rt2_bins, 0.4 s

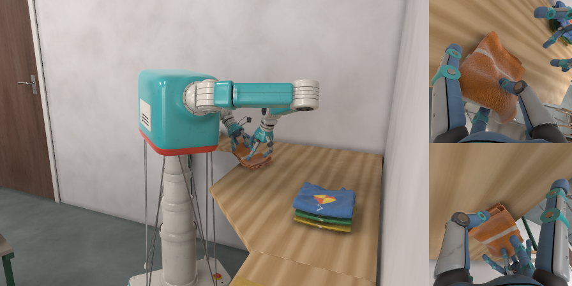R 344 -110 94, -4 36 -93, -52 79 33, 48, tips 0 -31 123, 90 0 114, 0 31 123, -96 0 109. L 362 45 74, 23 -71 -66, 20 -63 75, 4, tips 0 6 124, 77 0 121, 0 -12 125, -79 0 120. Base. Camera -415 -1393 564, 38 88 -28, 92 -39 0

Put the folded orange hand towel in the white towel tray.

0 128 128 128 128 128 128 159 128 128 128 128 128 128 128 128 128 128 128 128 128 128 130 132 130 128 255 128 128 128 128 128 128 128 128 128 128 128 128 128 128 128
